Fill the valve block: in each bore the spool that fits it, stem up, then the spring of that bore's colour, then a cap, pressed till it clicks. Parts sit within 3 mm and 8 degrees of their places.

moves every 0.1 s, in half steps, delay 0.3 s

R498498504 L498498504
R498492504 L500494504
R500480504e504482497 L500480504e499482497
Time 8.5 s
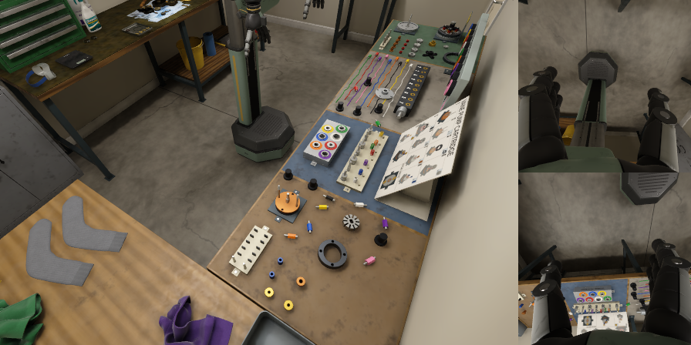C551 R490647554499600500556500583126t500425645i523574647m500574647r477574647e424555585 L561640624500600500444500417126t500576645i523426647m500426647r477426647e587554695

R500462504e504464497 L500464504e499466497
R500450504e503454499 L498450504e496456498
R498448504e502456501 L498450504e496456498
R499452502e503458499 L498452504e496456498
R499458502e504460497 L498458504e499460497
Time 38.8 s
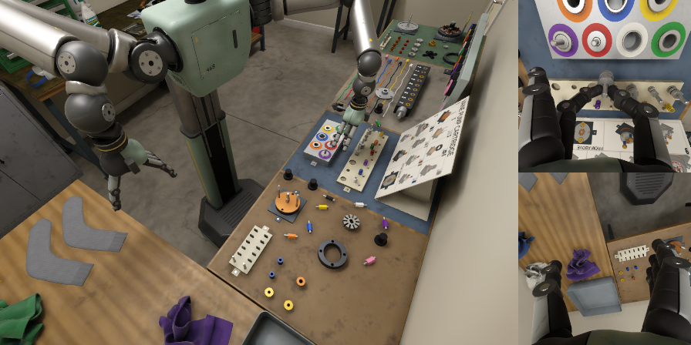C551 R420630349499600500569500572126t500425645i523574647m500574647r477574647e360538391 L583697458497600495559506580003t500512645i523413641m500491647r477414642e580588529

L490496524
hold
L497498501502500501500
hold
hold
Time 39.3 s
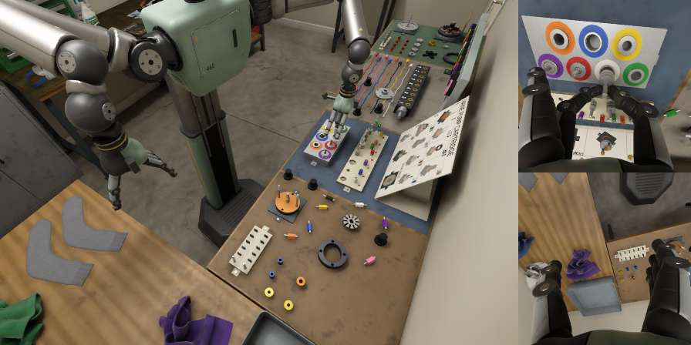C551 R420630349499600500569500572126t500425645i523574647m500574647r477574647e361539391 L578697471497600494554507584003t500512645i523413641m500491647r477413641e578591541

L500508500501500503500
L502516501500500504500
L502516501
L500510500
L497508501
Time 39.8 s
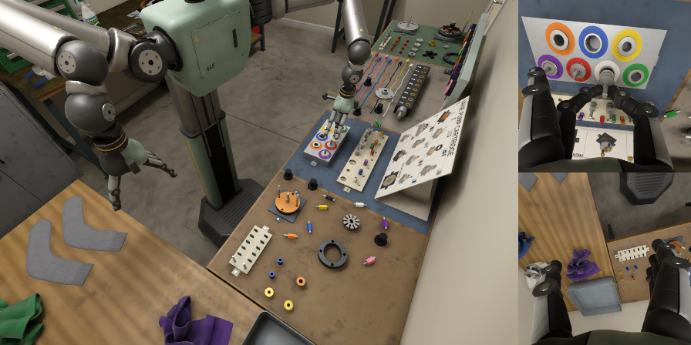C551 R420630349499600500569500572126t500425645i523574647m500574647r477574647e361539391 L578699471495600495554507584003t500512645i523413641m500491647r477413641e578592539

L497508501
L499512502
L499518502
L498524504
L498524504
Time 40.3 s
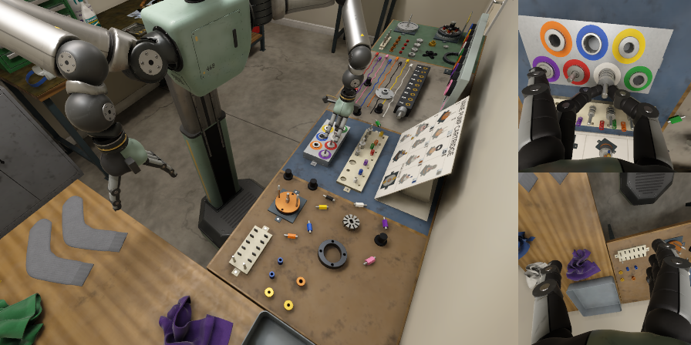C551 R420630349499600500569500572126t500425645i523574647m500574647r477574647e361539391 L578702471495600495554507584003t500512645i523413641m500491647r477413641e578593538

L499520502
L497516501t500491496i500499499m500513494r500499499
L497508501t500497499i500499500m500504498r500499500
L499504502t500501500m500499500
Li500499499r500499499
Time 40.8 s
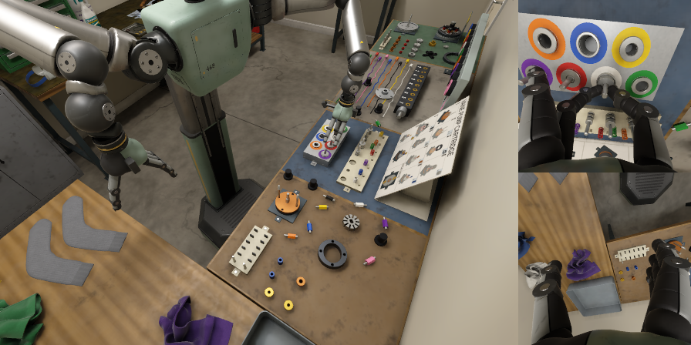C551 R420630349499600500569500572126t500425645i523574647m500574647r477574647e361539391 L578709471495600495554507584003t500512645i523413641m500491647r477413641e579596537

Lt500501500
Lt500501500i500501501m500499500
Lt500503500i500499500m500498500
hold
hold
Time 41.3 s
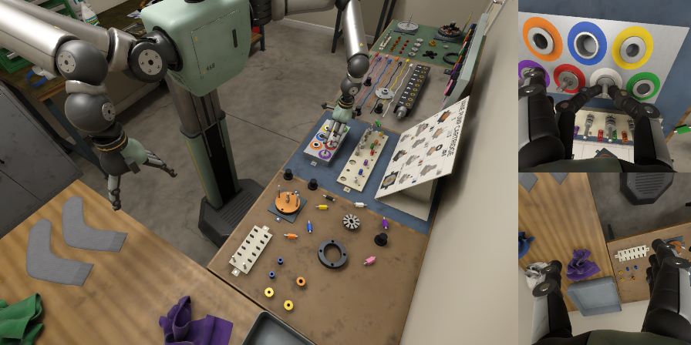C551 R420630349499600500569500572126t500425645i523574647m500574647r477574647e361539391 L578710471495600495554507584007t500514645i523413641m500489647r477414641e579597536

Lt500504500i500493495m500495500r500494496
L499492502t500502500i500491493m500497500r500489492
L501478498t500504500i500492494m500495500r500488491
L510472489500496500500t500502500i500489491r500489492
L524476474501492498500
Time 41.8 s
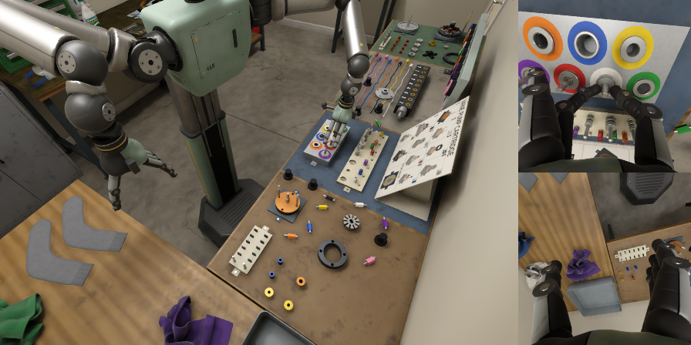C551 R420630349499600500569500572126t500425645i523574647m500574647r477574647e361539391 L578709471495600495554507584015t500518645i523410639m500485647r477409638e579597537

L537484456501490498500i500491493r500496496e510488452
L549492442501488498500i500494495r500498498
L555494438501486498500i500494494
L552496441501488498500i500496497
L544496452501490498500
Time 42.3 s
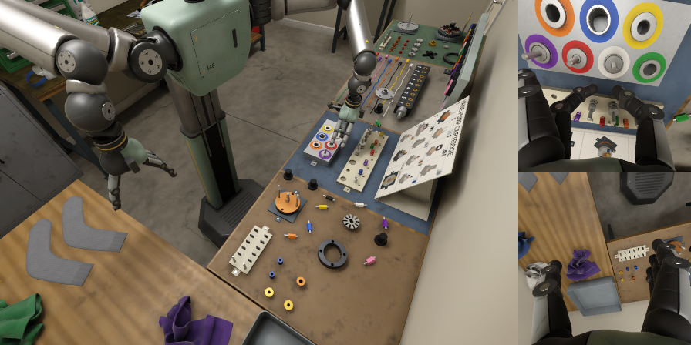C551 R420630349499600500569500572126t500425645i523574647m500574647r477574647e361539391 L586704461496600495548506588020t500520645i523401632m500482647r477399630e580594528

L534496463499492497500i500497497
L520496477499494497500i500499499
L509498491
hold
L499500502500500500500
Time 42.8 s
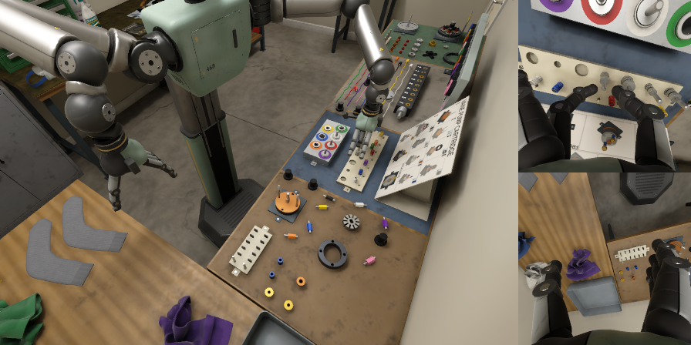C551 R420630349499600500569500572126t500425645i523574647m500574647r477574647e360539391 L597704449498600495540505592020t500520645i523397629m500482647r477398629e581595515

hold
hold
L499510502t500498499m500503499
L499524502t500495498i500503502m500508497r500502502
L498530504t500498500i500500499m500502500r500499500e500514487
L499526502t500496500i500499499m500504500e497508487
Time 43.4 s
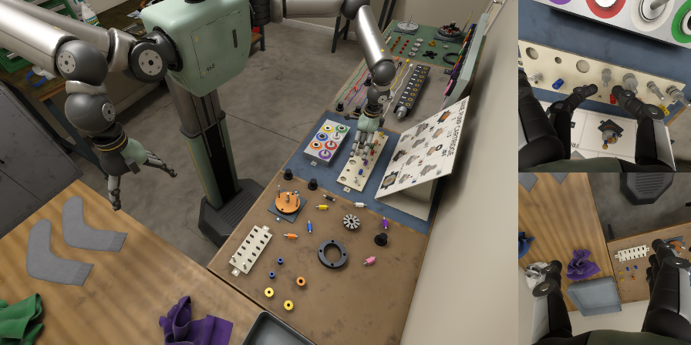C551 R420630349499600500569500572126t500425645i523574647m500574647r477574647e361539391 L597705448498600495539505592018t500519645i523398629m500483647r477398629e581596514

L499518502t500497501m500502501
L499510502t500496500m500504500
Lt500496500m500504500
L499498502t500495500m500504500
Lt500501500m500502500
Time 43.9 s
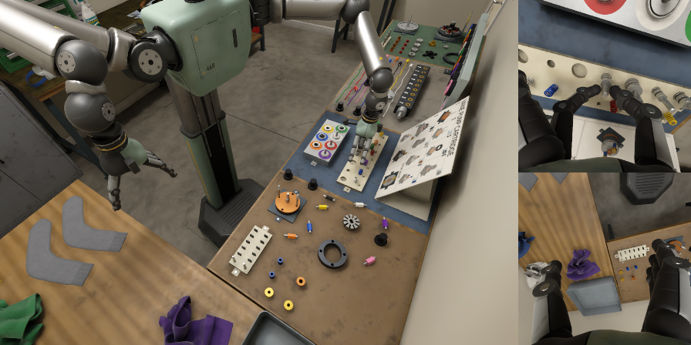C551 R420630349499600500569500572126t500425645i523574647m500574647r477574647e360538391 L597711448498600495539505592009t500515645i523397629m500488646r477399630e580599512

Lt500498499i500501501m500504498r500499499
Lt500495497i500505505m500509495r500502502
Lt500493497i500506505m500510495r500506505
Lt500493497i500506505r500508506
L499496502i500506505m500509497r500508506
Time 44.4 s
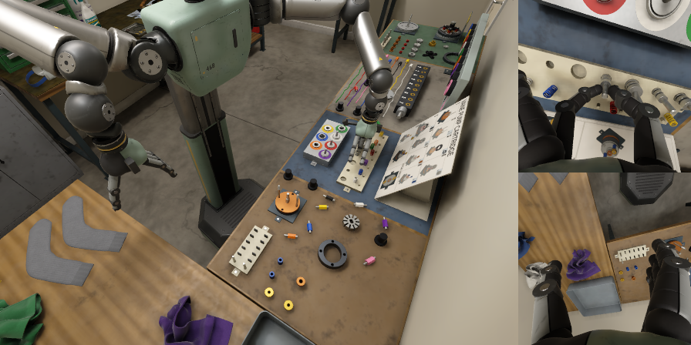C551 R420630349499600500569500572126t500425645i523574647m500574647r477574647e360538391 L597711448498600495539505592005t500514645i523398630m500490646r477400631e580599512

L499492502i500506505r500506505
L499478502i500507505r500507504
L496462503
L491444505i500504503r500502501
L479430507i500505503r500497498
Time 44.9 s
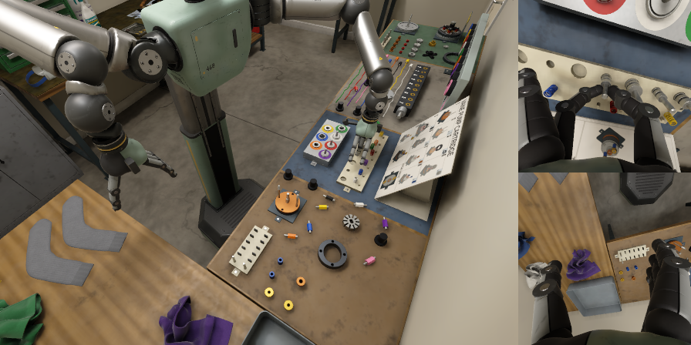C551 R420630349499600500569500572126t500425645i523574647m500574647r477574647e360538391 L598708448498600495540505592004t500513644i523409638m500491646r477412640e581598513

L452430512
L426442519i500502501m500509496
L405460525499500502500i500502501e498482537
L398476526e498486530
L394486526i500503501e499496520
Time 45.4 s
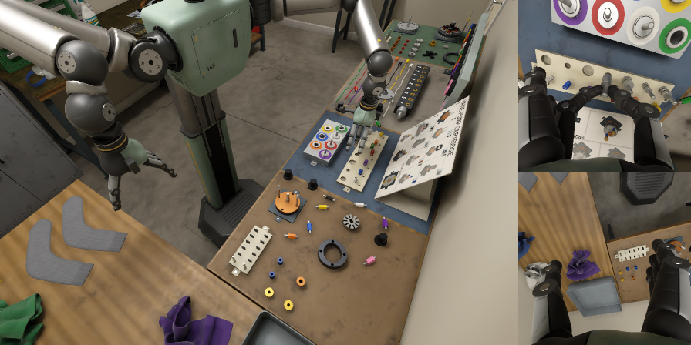C551 R420630349499600500569500572126t500425645i523574647m500574647r477574647e360538391 L585692451498600495539505592004t500513644i523414642m500491646r477414642e581590521

L396492525e500502509
L405508525i500503501e502506501
L421520521499500502500i500504502
L448530515i500505502
L474534507
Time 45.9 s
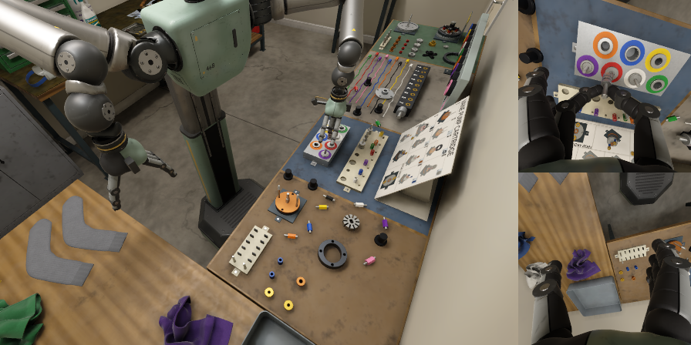C551 R420630349499600500569500572126t500425645i523574647m500574647r477574647e361538391 L558691458498600494539506592004t500513644i523418643m500491646r477414642e580589526

L491524505
L498508504
hold
hold
L499508502498500504500
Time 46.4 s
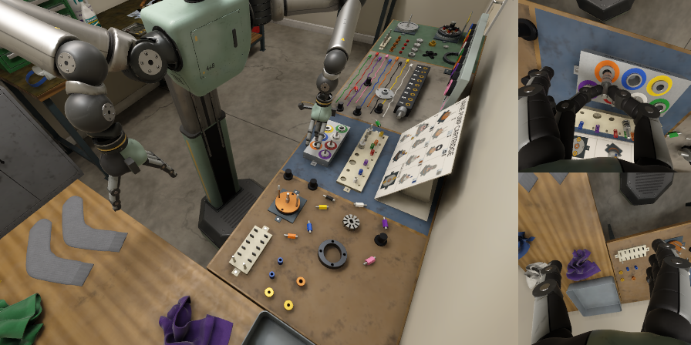C551 R420630349499600500569500572126t500425645i523574647m500574647r477574647e361538391 L553697459497600494539506592004t500513644i523423645m500491646r477414642e581593525

L499518502496500507500
L499518502
L501510503
L499508502
L498510504
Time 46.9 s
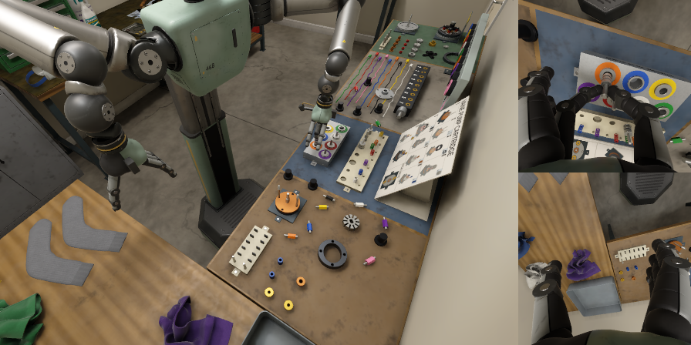C551 R420630349499600500569500572126t500425645i523574647m500574647r477574647e361538391 L553700459494600493539509592004t500513644i523423645m500491646r477414642e580595526

L498514504
L499520502
L499524502
L499524502
L499520502
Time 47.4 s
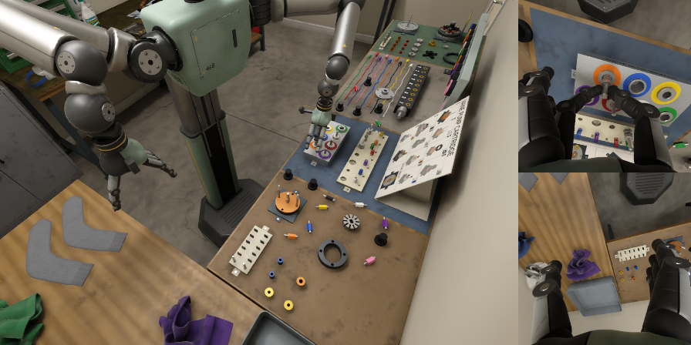C551 R420630349499600500569500572126t500425645i523574647m500574647r477574647e361538391 L553704459494600493539509592004t500513644i523423645m500491646r477414642e580597525

L499514502t500495498m500507497r500498499
L499510502t500498499m500502499r500499500e501500494
L499506502t500501500m500499500
Lr500501500
Lt500501500m500499500
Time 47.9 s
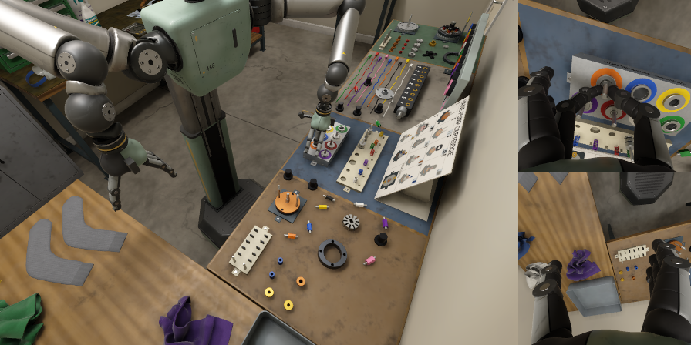C551 R420630349499600500569500572126t500425645i523574647m500574647r477574647e361538391 L553710459494600493539509592005t500513644i523423645m500490646r477413641e580600524

Lt500501500
Lt500502500i500498499m500499500r500496498
hold
Lt500503500m500497500
L499498502t500503500i500490495m500495500r500493496
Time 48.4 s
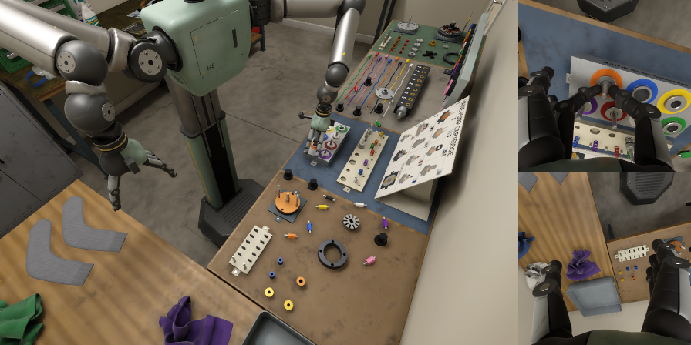C551 R420630349499600500569500572126t500425645i523574647m500574647r477574647e361538391 L553710459494600493539509592008t500515644i523422645m500489647r477418644e580600524

L501488503i500484491m500496500r500488492
L504470502t500503500i500484490m500495500r500491494
L521462502i500486490r500488491
L552466503501500498500i500490493r500491492
L579478503
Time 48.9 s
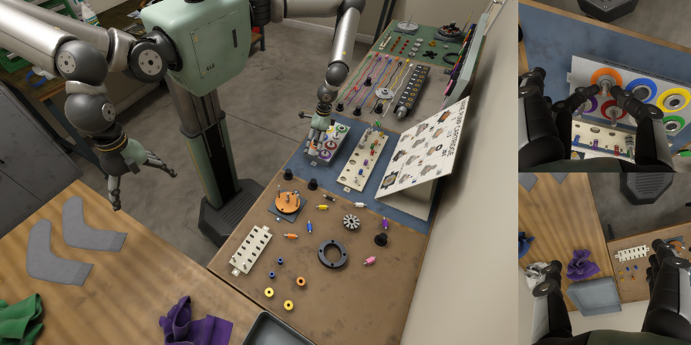C551 R420630349499600500569500572126t500425645i523574647m500574647r477574647e361538391 L554706459494600493539509592017t500519645i523407636m500483647r477406637e580598525

L599492502501500498500i500496497r500496496
L608500502502500496500e501490498
L610502503e503488490
L608502502502500496500r500493494
L604504502
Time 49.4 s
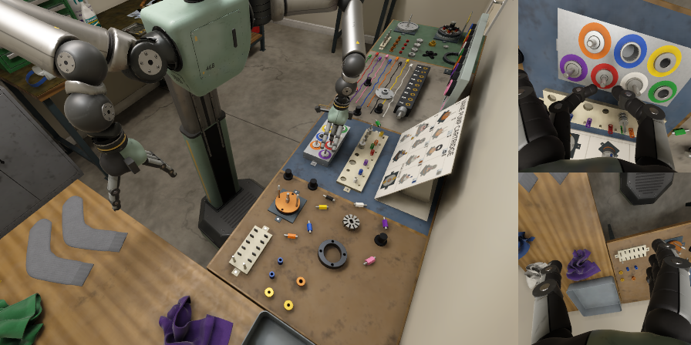C551 R420630349499600500569500572126t500425645i523574647m500574647r477574647e361539391 L576702459495600494539508592020t500520645i523398629m500482647r477402634e580595529

L589502504r500496496
L572500504500500496500
L546500502
L519500503r500499499
hold
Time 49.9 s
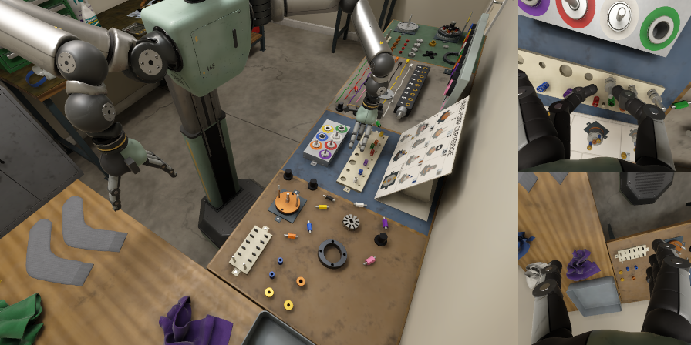C551 R420630349499600500569500572126t500425645i523574647m500574647r477574647e361539391 L602703459497600495539506592020t500520645i523397629m500482647r477398630e581594524

hold
hold
hold
L499512502t500498500m500502500
L499524502502498501500t500498499m500505498r500501502
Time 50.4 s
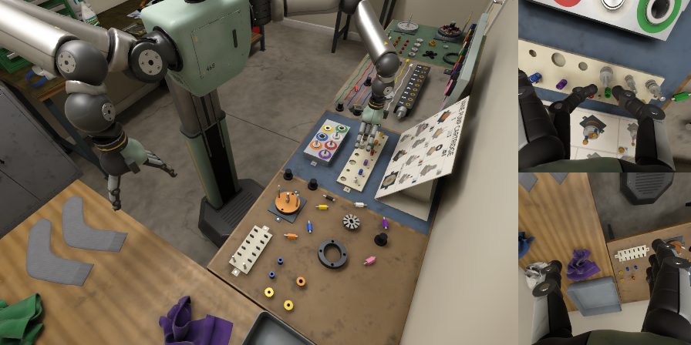C551 R420630349499600500569500572126t500425645i523574647m500574647r477574647e361539391 L605703459498600495539506592020t500520645i523397629m500482647r477397629e581594523

L499530502t500499500m500501500r500500501
L500528500t500497500m500503500
L499518502t500497501m500503501
L496510503t500496501
Lt500496500m500504500
Lt500495500m500505500
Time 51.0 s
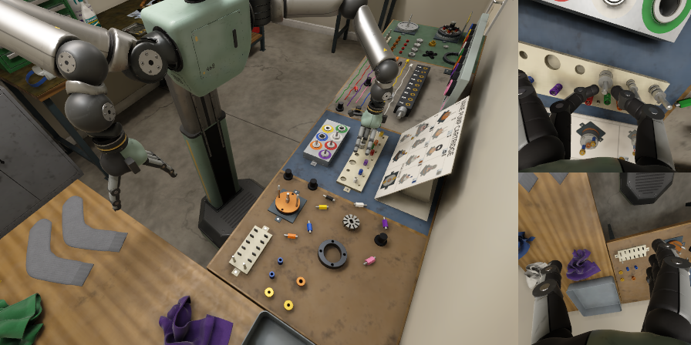C551 R420630349499600500569500572126t500425645i523574647m500574647r477574647e361539391 L605710459498600496539505592014t500517645i523397629m500485646r477398629e581598520

Lt500495500m500505500
L500498500t500495500m500505500
Lt500498499m500504498
Lt500494497i500502502m500510495r500504503
L499498502t500491495i500506505m500515492r500506505
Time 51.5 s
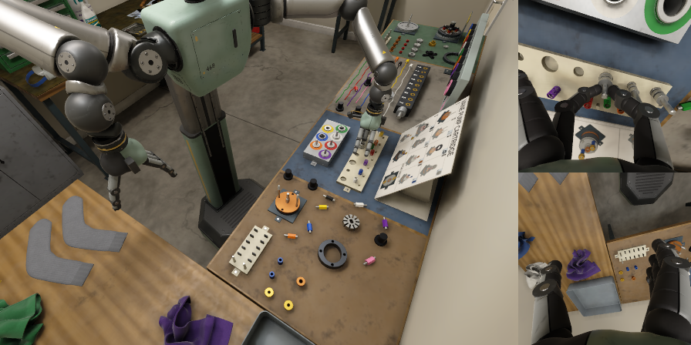C551 R420630349499600500569500572126t500425645i523574647m500574647r477574647e361539391 L605711459498600495539505592006t500513645i523397629m500489647r477398629e581599520

L499496502i500508506r500506505
L499492502t500490495i500507506m500515493r500506505
L499478502t500490496i500506505r500506505
L496462503i500507505r500507505
Re505500494 L491444505500502500500r500507504e500466513
